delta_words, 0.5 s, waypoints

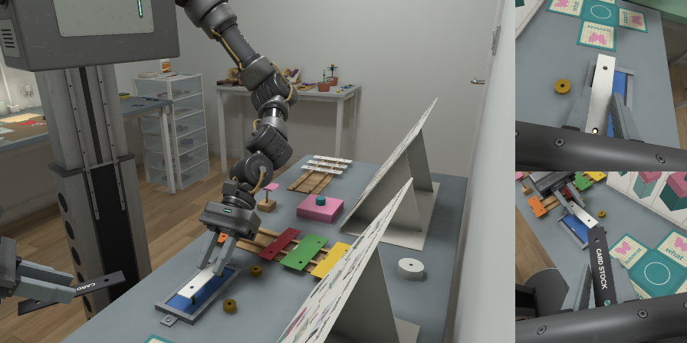R -286 344 446, 68 62 39, 50 0 -87, 27. L -103 430 613, -39 63 -68, -87 0 49, 27. Base. Camera 487, -1 37 93, 100 3 0

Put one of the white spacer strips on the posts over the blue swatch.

R right 0 close 5 L left 1 down 6 away 1 close 6 B500500500
